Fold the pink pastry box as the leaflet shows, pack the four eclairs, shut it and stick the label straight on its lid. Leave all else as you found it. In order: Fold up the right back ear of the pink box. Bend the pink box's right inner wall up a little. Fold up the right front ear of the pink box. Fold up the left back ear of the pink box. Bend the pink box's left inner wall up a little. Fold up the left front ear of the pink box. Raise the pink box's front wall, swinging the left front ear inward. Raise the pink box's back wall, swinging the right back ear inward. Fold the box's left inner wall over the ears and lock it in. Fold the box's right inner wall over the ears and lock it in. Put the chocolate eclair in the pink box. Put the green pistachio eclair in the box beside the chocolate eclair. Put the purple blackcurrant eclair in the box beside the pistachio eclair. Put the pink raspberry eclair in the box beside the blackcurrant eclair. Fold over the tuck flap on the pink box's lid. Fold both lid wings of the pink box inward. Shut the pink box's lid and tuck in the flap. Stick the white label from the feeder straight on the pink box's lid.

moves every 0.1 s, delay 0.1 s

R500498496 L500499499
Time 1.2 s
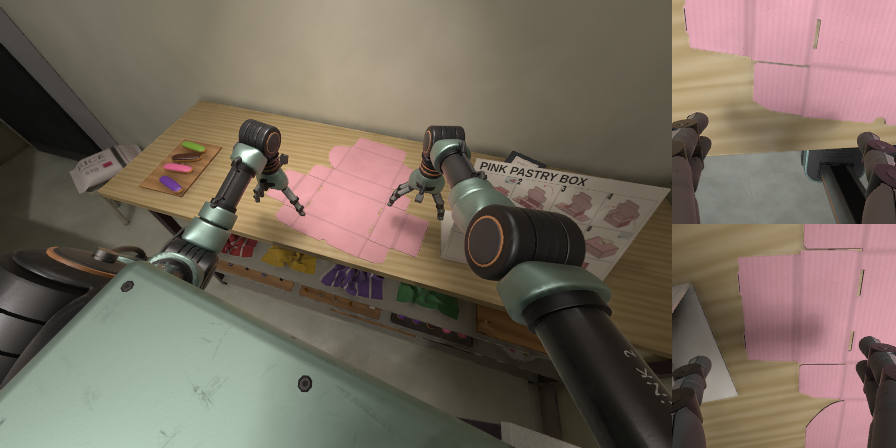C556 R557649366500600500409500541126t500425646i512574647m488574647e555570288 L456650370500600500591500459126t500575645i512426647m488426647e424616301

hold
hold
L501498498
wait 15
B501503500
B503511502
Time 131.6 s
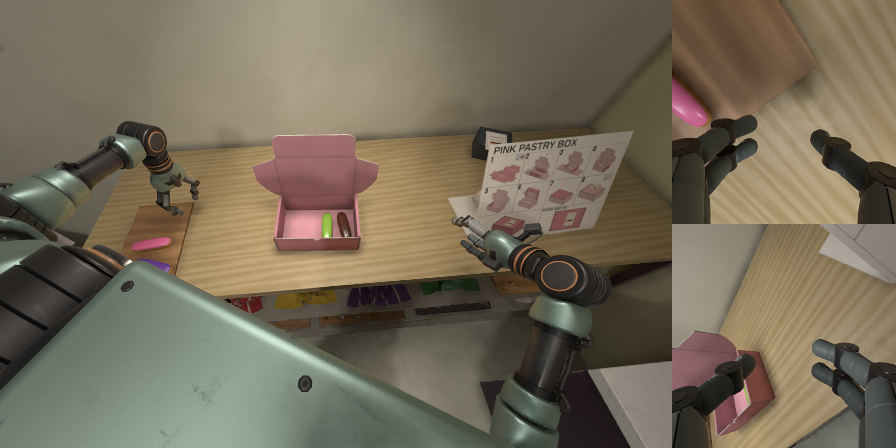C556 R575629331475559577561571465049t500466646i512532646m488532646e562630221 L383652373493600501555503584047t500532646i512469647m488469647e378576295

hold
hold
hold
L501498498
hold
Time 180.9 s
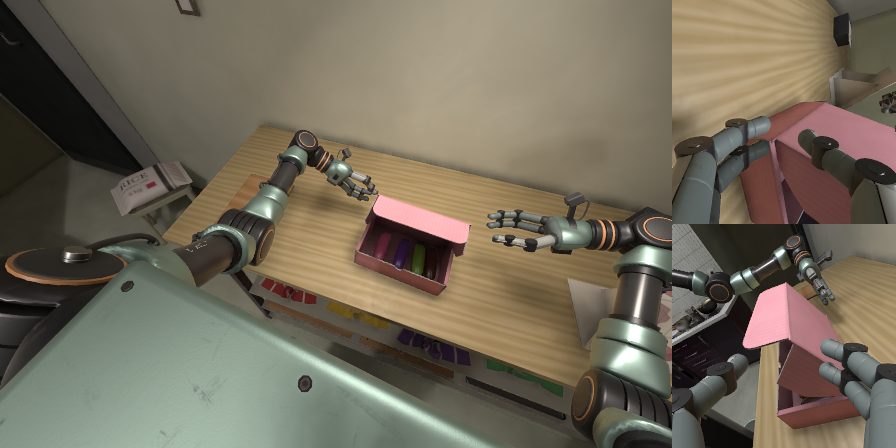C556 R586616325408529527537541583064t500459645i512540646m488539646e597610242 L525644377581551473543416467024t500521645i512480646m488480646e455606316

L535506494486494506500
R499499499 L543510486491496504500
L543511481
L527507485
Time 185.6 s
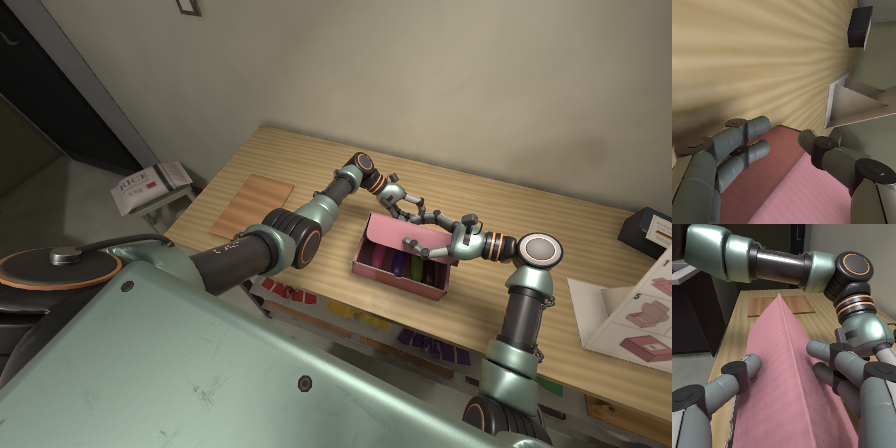C556 R544628331416532544544493590042t500471645i512528646m488533647e561627234 L559654362579553469549415480024t500521645i512480646m488480646e475606310

R497510489513496495500t500508498i500495499m500488498 L488500487500494500500
R496509488514496495500t500510498i500495499m500487498 L489499488500494500500
R496508489514496495500i500496499 L493499492
R497508488514496494500t500509498i500496499m500485497
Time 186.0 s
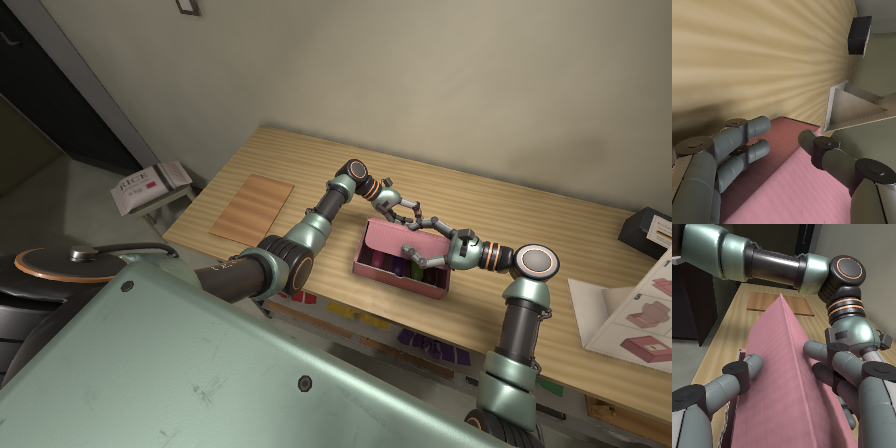C556 R543631327416530545539476589037t500474645i512524645m488532647e559628230 L555654358581553475551415484024t500521645i512480646m488480646e471614301

R497507489514496494500i500497500
R497506490514497494500t500503500i500500501m500491499
R497503493509498496500t500502500i500502501m500493499
Rt500501500i500502501m500494499 L499498499
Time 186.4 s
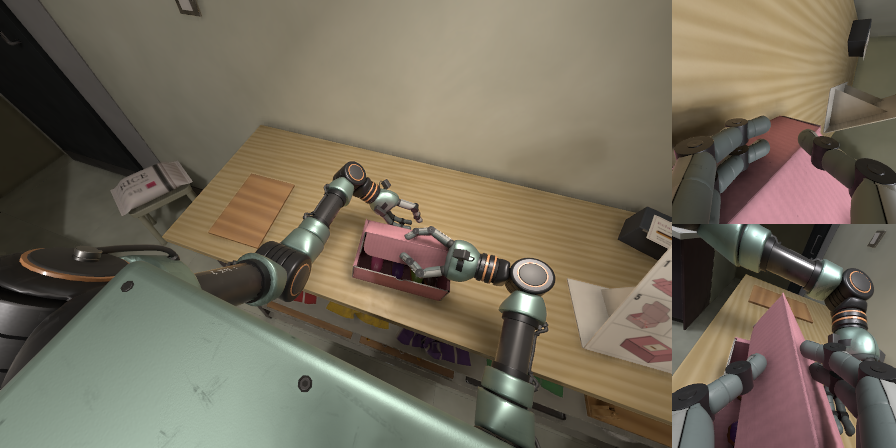C556 R541634323417528548531453583033t500476645i512522645m488529647e557630223 L554654357581553476551415485024t500521645i512480646m488480646e470615300

R499500498t500499500i500503500m500495499
hold
Ri500503500m500496499
hold
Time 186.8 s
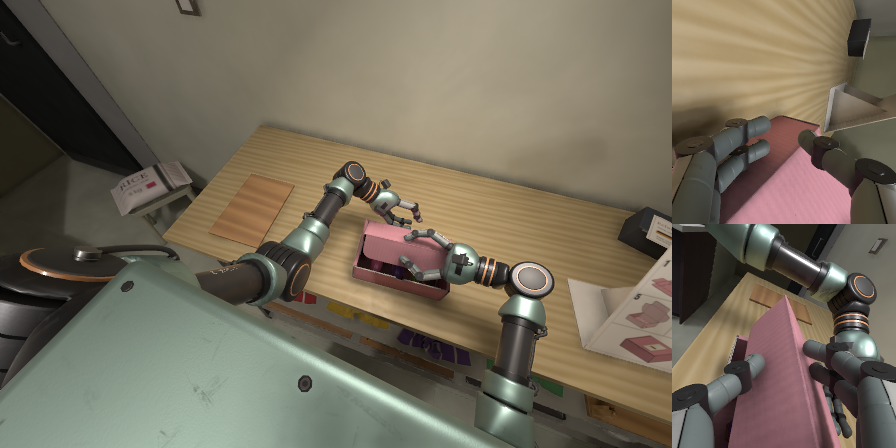C556 R541634322416528547531452582036t500474645i512525646m488529647e557630223 L554654357581553476551415485024t500521645i512480646m488480646e470615300

Rt500502500i500500501m500494499
R499502498504499499500t500505499i500497500m500492499 L498499499500499500500
R499507496511498496500t500508498i500494499m500490498 L497499498500498500500
R499512494517497494500t500510497i500494498m500489497 L495499497500497500500
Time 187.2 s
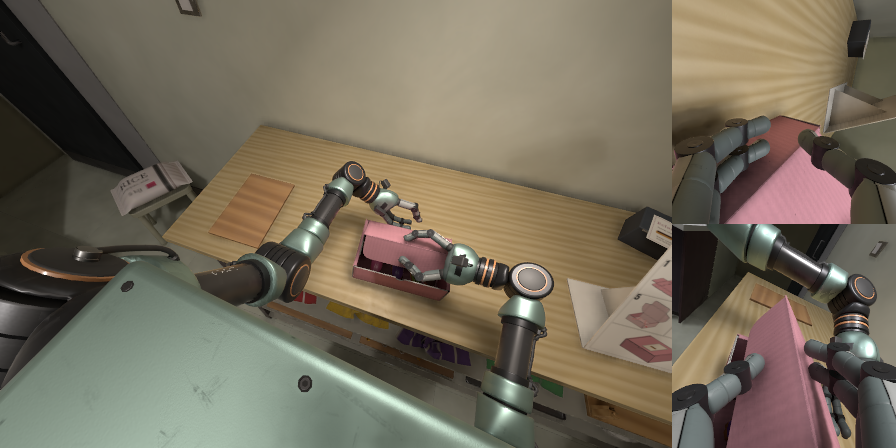C556 R541635322416526548528446579034t500475645i512524646m488528647e557630222 L554654357582553477551415486024t500521645i512480646m488480646e470616299

R498515492518497494500t500508498i500496499 L495499497500497500500
R498517491515498495500t500508498i500496499m500489497 L497500498500497500500
R498518490509499497500t500506499m500489498
R497516491500500499500t500505499i500497500m500490498
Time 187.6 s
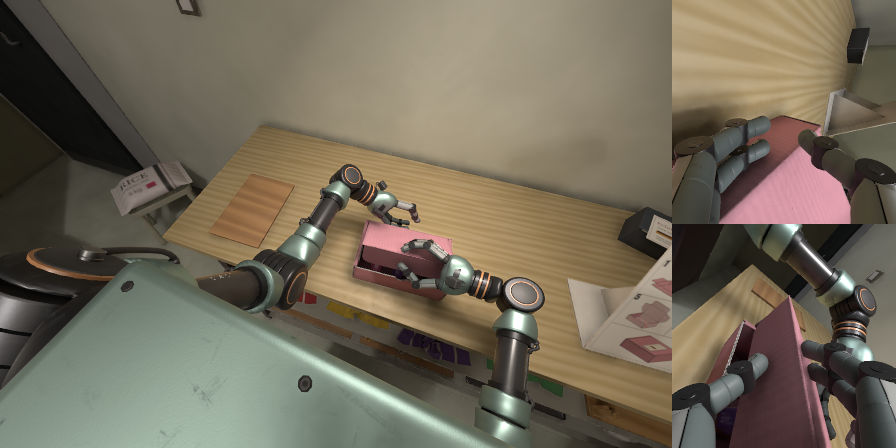C556 R540642319416522550522429567030t500478645i512522645m488527646e556631217 L553654357583553480551415487024t500521645i512480646m488480646e469618297

R497513492491500502500m500492499
R498507493485500504500t500502499i500499500m500495499 L499499499
R498503494482500504500t500500499i500501500m500499500
R498501496480500504500t500499500i500503500m500499499
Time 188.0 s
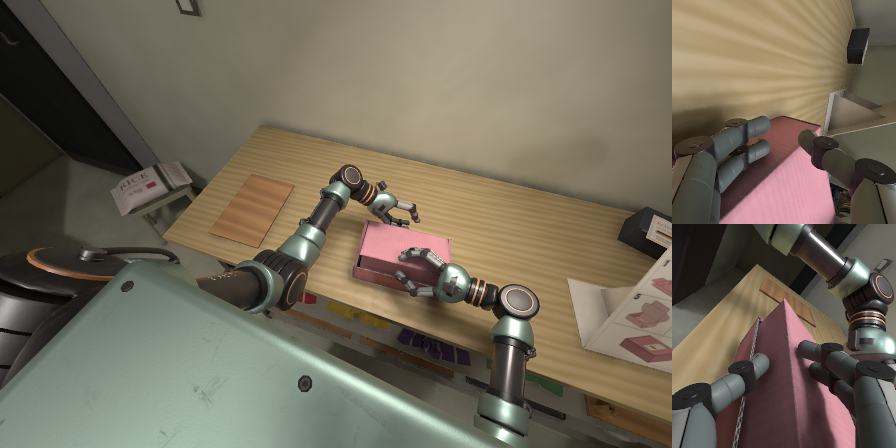C556 R539645316416526547525443578029t500479644i512520645m488530647e556631216 L553654356582553480551415487024t500521645i512480646m488480646e468618297

R498502495480500505500
R498505495480500506500
R497509494480500506500
R498511495479500506500m500495499
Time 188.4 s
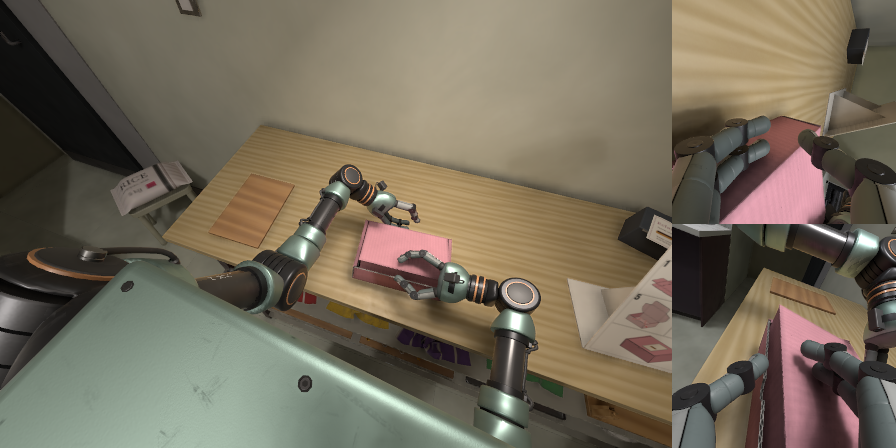C556 R539648314413532539529469591033t500477645i512523645m488533647e556630219 L552654356583553480551415487024t500521645i512480646m488480646e468618297

R498513495480500506500m500494499
R499510497485500505500m500493499
Rm500493500
R500501498497500500500m500494500
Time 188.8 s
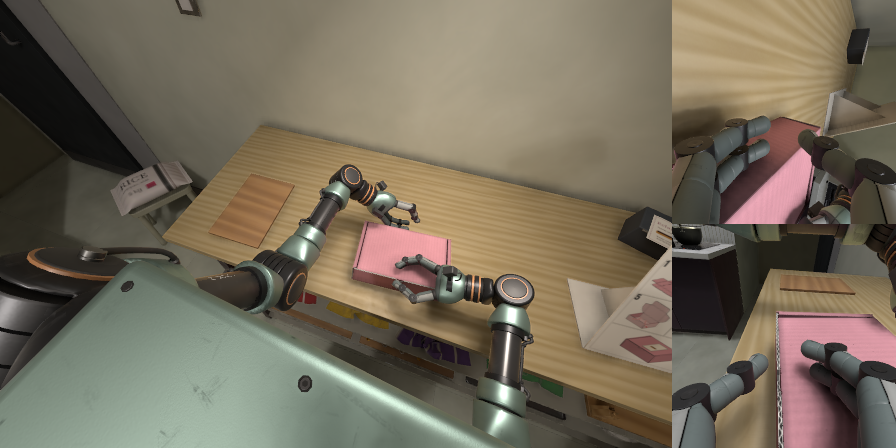C556 R538651313411533532531490595032t500477645i512523645m488530646e557630221 L552654356583553480551415487024t500521645i512480646m488480646e468618297

hold
Rm500493499
R499502499
Rm500492499
R500499498500499500500 L497498500
R506483495500497500500m500492499 L483494505500498500500
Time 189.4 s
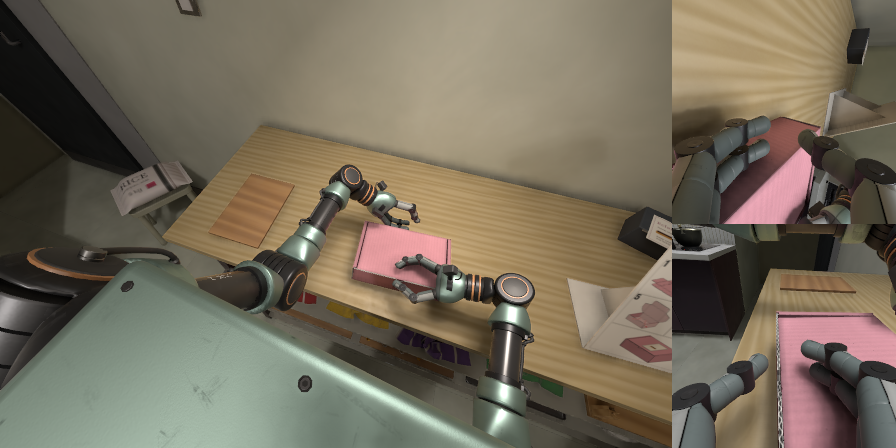C556 R538651313411533532531490595032t500477645i512523645m488530647e557630222 L552654356583553480551415487024t500521645i512480646m488480646e468618297

R512465492499496500500t500498501i500501501 L467489511500496500500
R517460491499501497500m500498500 L459483514
R516468489499508495500t500500501i500499501m500498501 L458481513
R507479490499513494500t500503499i500499500m500499500 L460480512500499499500
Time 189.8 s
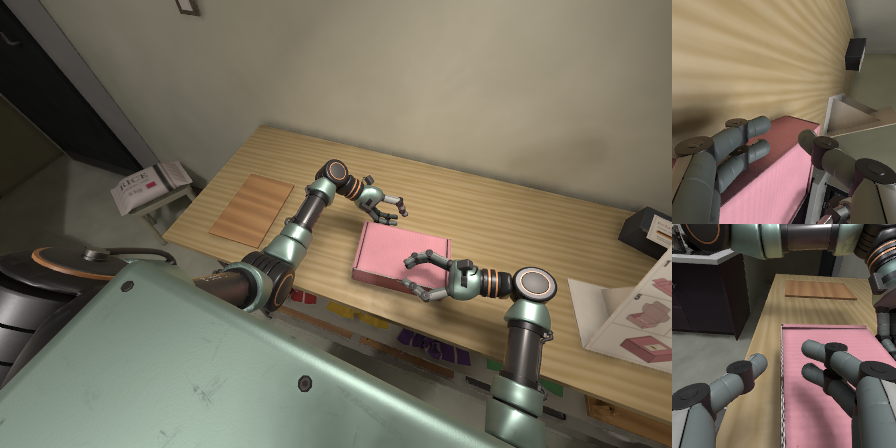C556 R544639310412537531530491595030t500476645i512524646m488523646e564630218 L539649361583553483552415489024t500521645i512480646m488480646e457620298

R499486492499515494500t500503500i500498500m500498500 L460479512
R494491493499517493500t500504499i500498499m500498499 L460478513500500500500
R492493494499517493500t500508497i500493498m500494498 L463481512503503500500
R491493495499517494500t500503500i500496500m500496500 L476488507519512496500
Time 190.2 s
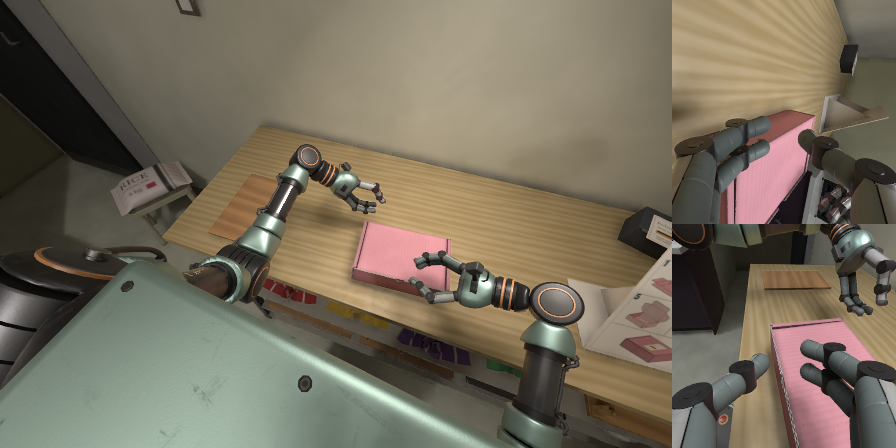C556 R544634307426545549550489586024t500480645i512522646m488521646e556631207 L523641367583553484552415489024t500521645i512480646m488480646e445618303

R492494495499516494500t500501501 L492495502536523492500
R496496496500510496500i500501501m500501501 L500498499546529491500
Rt500508498i500494499m500495499 L501499499546530491500
R501499499500500500500t500501500i500499500m500499500 L501500499547530491500
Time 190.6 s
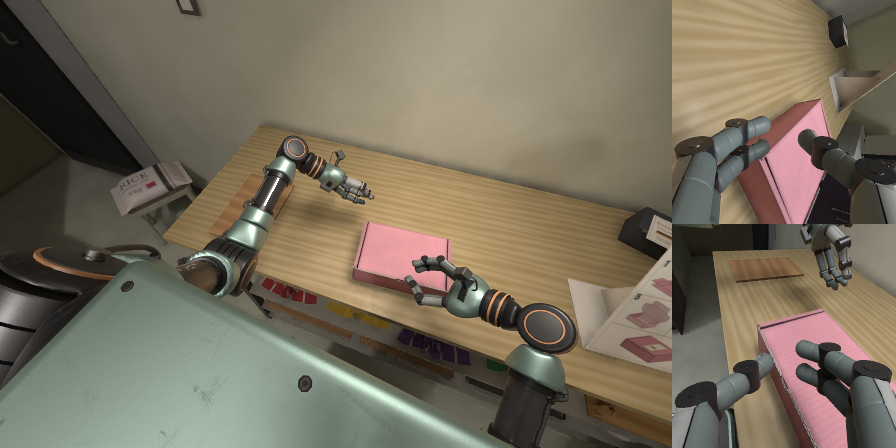C556 R542632306439550561563485576019t500482645i512518646m488518646e545630204 L519639368583553484531430435024t500521645i512480646m488480646e444618304

Rt500506498i500495499m500495499 L502499499548530491500
Rt500496502i500501501m500501501 L501499499548530491500
L499499499547530491500
L499499499547530491500
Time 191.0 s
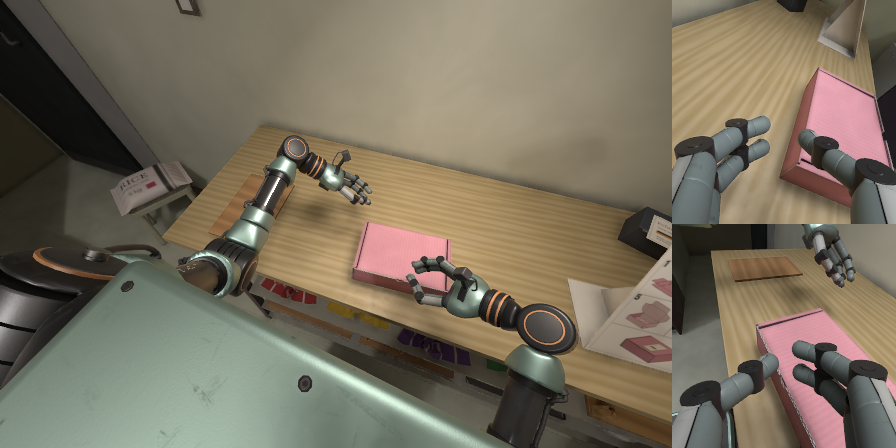C556 R542632306439550561563486576013t500485645i512515646m488515646e545630203 L519639368583553483488488401024t500521645i512480646m488480646e443618304

L500499499547530491500
R500500499t500499500 L500499499547531491500
L498498501545528491500
L486494511534512494500
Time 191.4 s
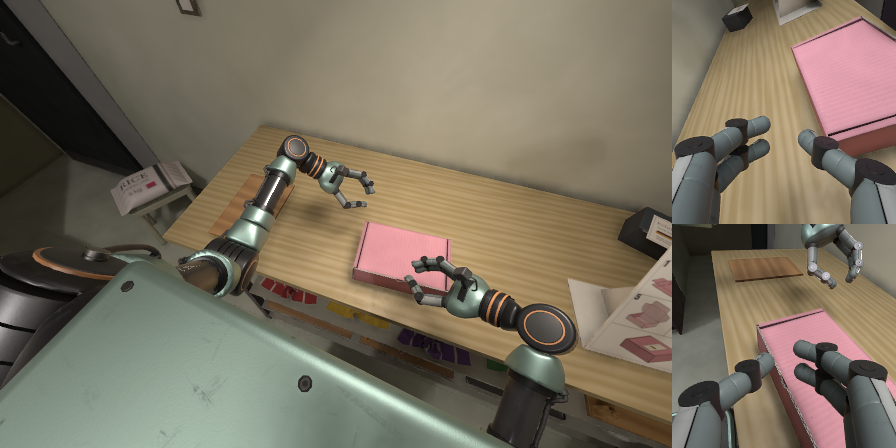C556 R542632306439550561563486576017t500482646i512516646m488516646e545630204 L519639368583553483452552430024t500521645i512480646m488480646e443618304

L473490523522497496500
L464488530515488496500
L463487531513487496500
L466488530512487497500
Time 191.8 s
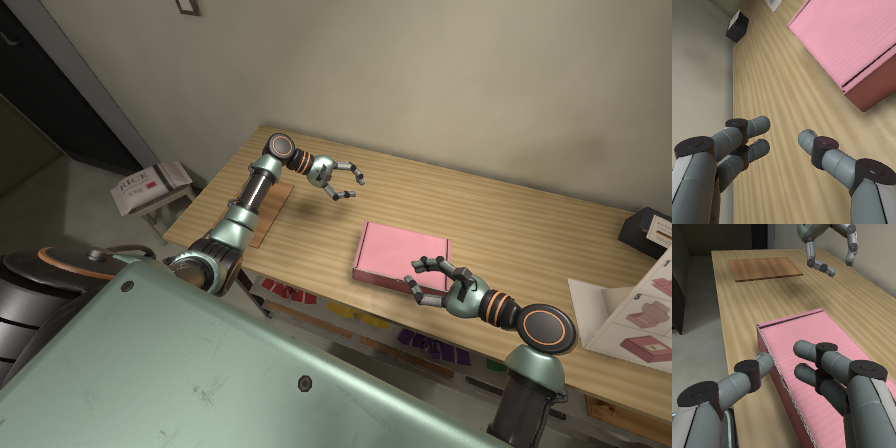C556 R542632306438550561563486576017t500482646i512516646m488516646e545630203 L510636377586551500456573448024t500521645i512480646m488480646e433617303

L467488530513486497500
L467488530513486497500
L466488530513486498500
L466487531513486498500
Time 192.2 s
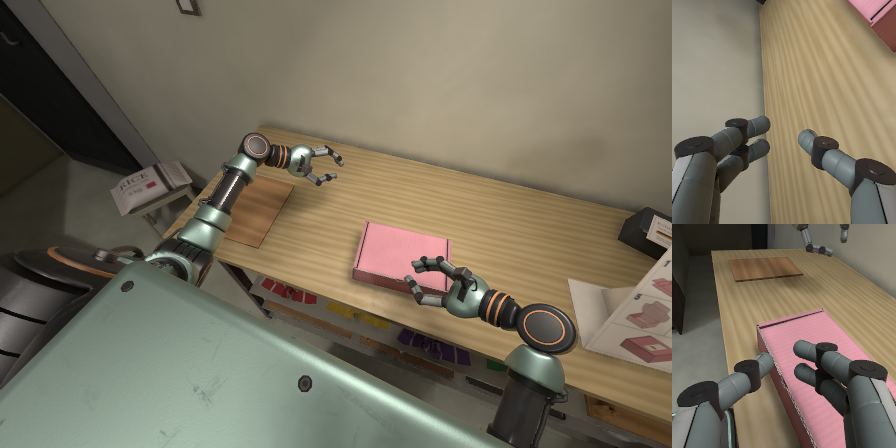C556 R542632306438550561563486576017t500482646i512516646m488516646e545630204 L494631393585544528470585456024t500521645i512480646m488480646e417613301

L466488531513486498500
L467488530513486498500
L467489530513485499500
L467488531513485499500
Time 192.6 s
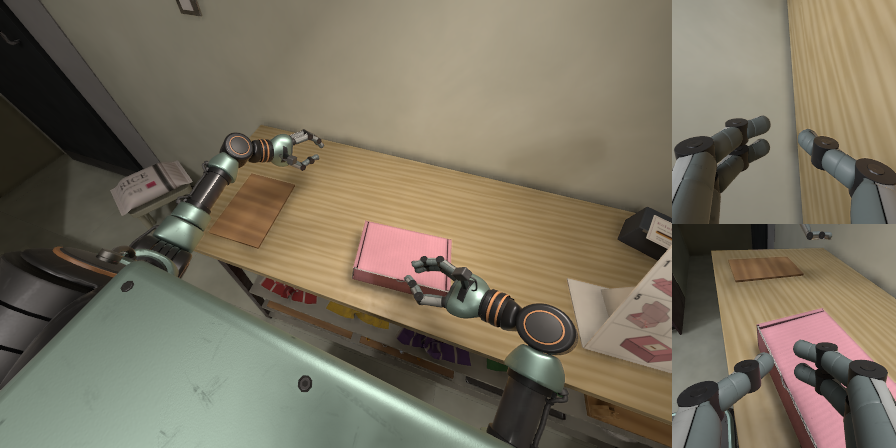C556 R542632306439550561563486576017t500482646i512516646m488516646e545630204 L481626405579536549479592466024t500521645i512480646m488480646e411611300

L468488530512486499500
L467488531512485499500
L469489529512486500500
L481492517508491500500
